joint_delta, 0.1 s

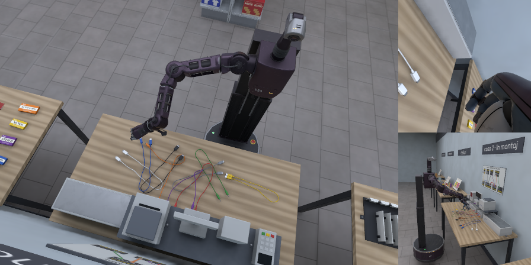R joints 36 75 -58 79 24 -64 45, 411 -607 1024, -33 -54 -77, 85 -52 0, 18, tips 14 18 91, 14 61 92, 5 36 63, -8 34 56, -18 33 50. Torso joints 833. Base. Camera 887 -218 2210, -43 -4 -90, -22 97 6

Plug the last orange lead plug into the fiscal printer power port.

R498507500518498490508499t500500500i500500500m500500500r500500500l500500500 B523473501
